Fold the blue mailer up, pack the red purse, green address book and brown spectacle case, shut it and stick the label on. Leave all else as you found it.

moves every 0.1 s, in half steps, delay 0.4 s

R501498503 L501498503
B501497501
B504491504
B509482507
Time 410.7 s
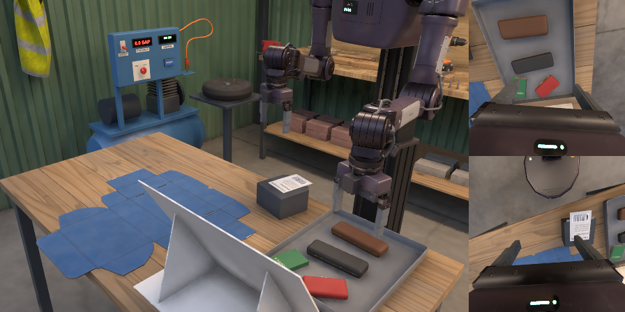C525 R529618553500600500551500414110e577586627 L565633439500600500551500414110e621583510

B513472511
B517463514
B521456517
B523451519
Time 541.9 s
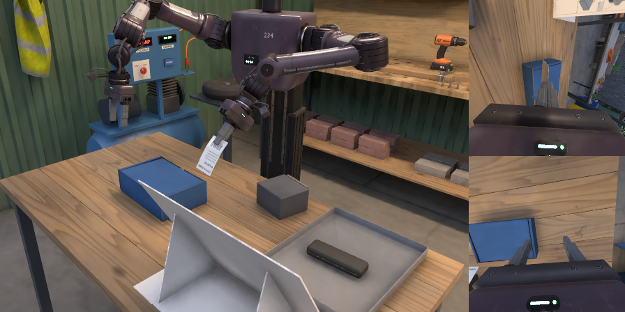C525 R402620563490599491434500575066e418532642 L481625532444571457443430457000e593556538

L401498519500496500500
L402498518499496502500
L411498518499496502500e409504537
L449498511e446502525
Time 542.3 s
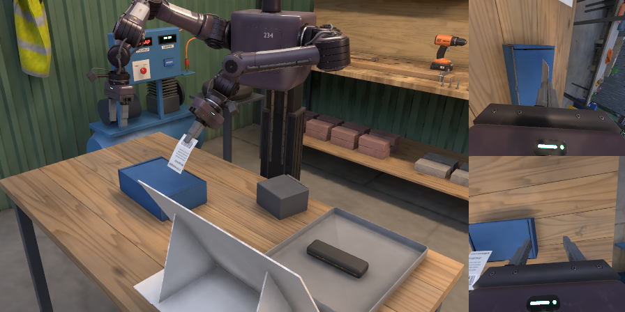C525 R402620563490599491434500575066e418532642 L458625536445571455445429455000e566556537

L486496504
hold
hold
hold
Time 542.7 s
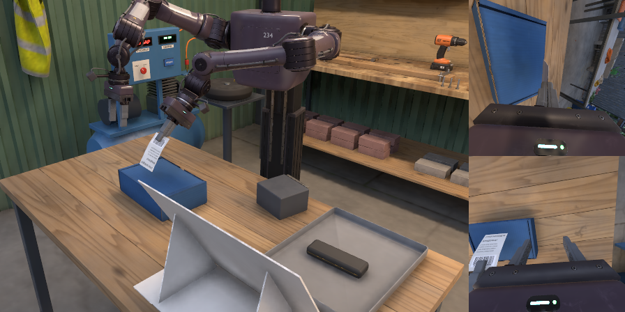C525 R402620563490599491434500575066e418532642 L437626540447571454447429454000e544558544

hold
R501498503500500500460 L503520499
L505542496500498500500
L510544499
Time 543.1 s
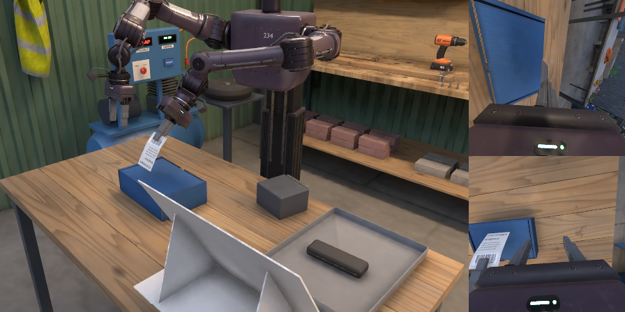C525 R402620563490599491434500575066e418532642 L437625540446570453447429454000e543558545

L513536505
L515530510
R506502497 L517530516
R525522470 L517530516
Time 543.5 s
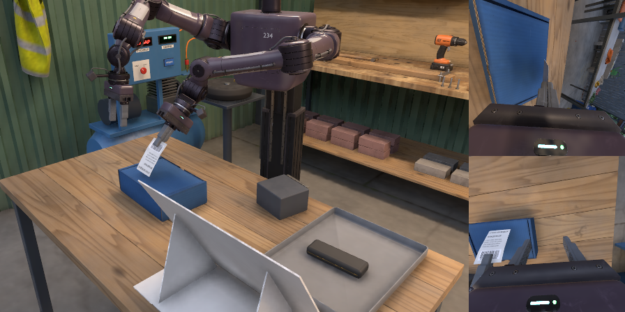C525 R402620563490599491434500575066e418532642 L437631539447571453447429453000e542561545

R547542442 L517530514e502512501
R558550427 L516530509e499508502
R560550428 L512528507
R559550429 L509526509
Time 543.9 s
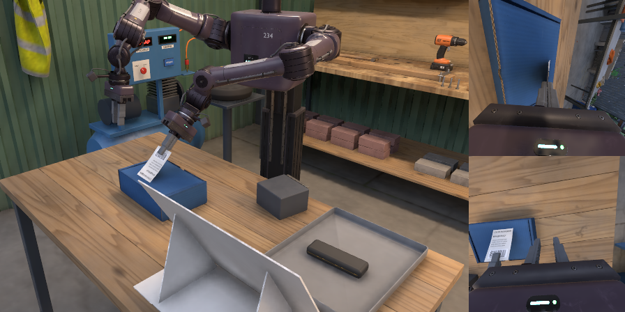C525 R403620562490599491434500575026e418532641 L440639541447570453447429453000e543565545

R558548431 L507522508
R555548432 L506512506
R550552436499500502500
R536560458
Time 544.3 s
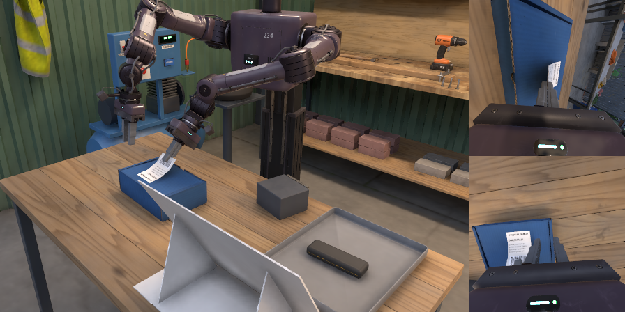C525 R415632546490599491434500575026e425538626 L442646543447571453447429453000e544567545

R519562481
R506548497
R501532503
R500516504
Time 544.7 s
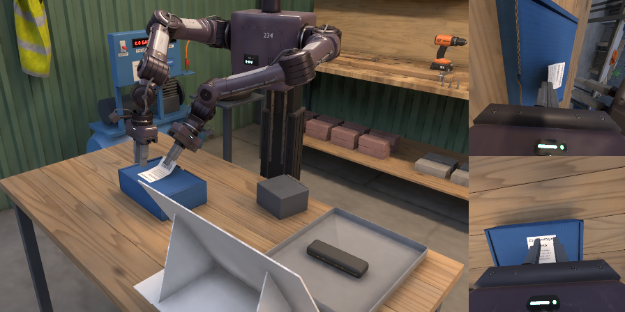C525 R426644531490599491434500575026e437548610 L443648544447570453447429453000e544569545

hold
hold
L501500503501500498516
hold
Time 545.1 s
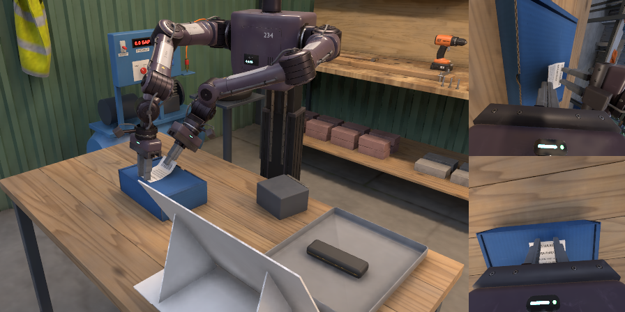C525 R427652529490599490434500575026e441556606 L443648544447570453447429453000e544568545

hold
hold
hold
hold
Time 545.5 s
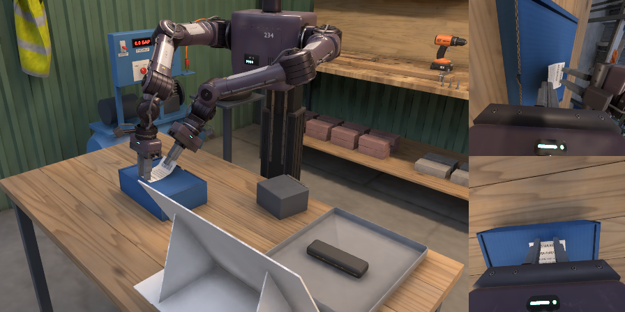C525 R427652529490599491434500575026e441556606 L443648544447571453447429453000e544569545

L507498504
L517498514
L526496523
L530494525
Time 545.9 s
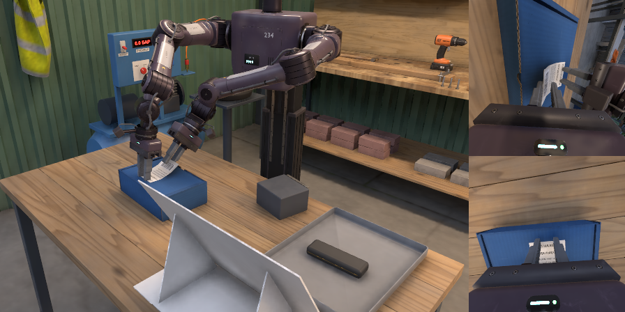C525 R427652529490599491434500575026e441556606 L443648544447571453447429453016e544569545

L533488527
L535476532e513492493
L529476527e507488495
L514488512e504496497
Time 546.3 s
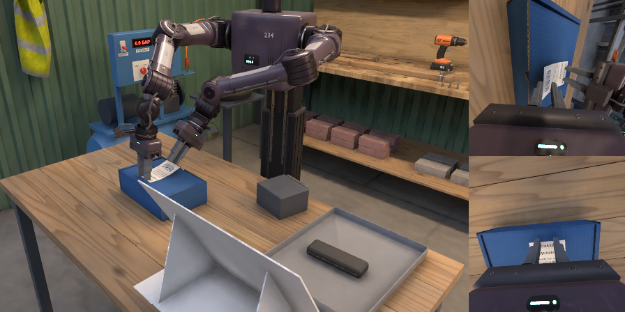C525 R427652529490599491434500575026e441556606 L447647548447571453447429453016e545569544

hold
hold
hold
hold
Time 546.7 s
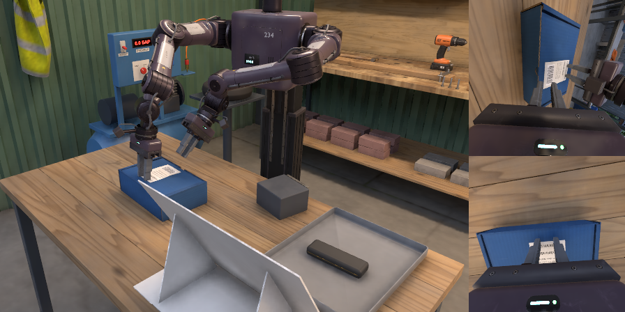C525 R427652529489599490434500575026e441556606 L454643553447571453447429453016e548567542

hold
hold
L500500500
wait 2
L528490474500500500540
R500510504 L558482447500500500540
R500496509 L569478435503500499540e589468471
R500482513 L566476436506502497540e589464478
R514476524 L559468437513504493540e590466485
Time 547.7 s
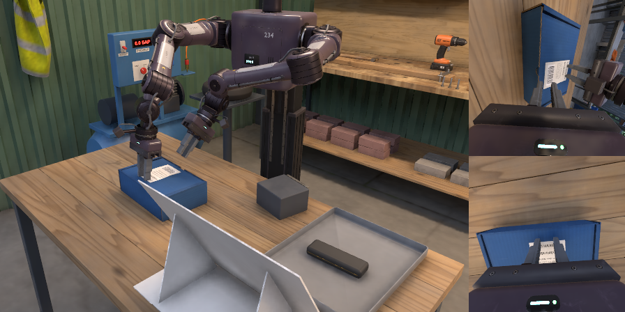C525 R427652529490599491434500575026e441556606 L454643553447571453447429453016e548568542

R533480536 L553462440522504489534e579470493
R536496535e477498517 L546458441529506484500e561472501
R525512525 L543458437536508481500e538472502
R513526514 L540458435538508480500e519472503
